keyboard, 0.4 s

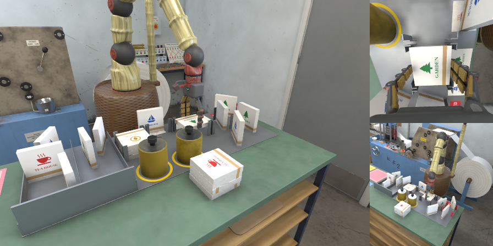R 34 388 836, 0 100 0, -53 -1 85, 103. Base. Camera 456, 0 43 90, 100 -1 0

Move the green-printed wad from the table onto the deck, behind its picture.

> f38 z29
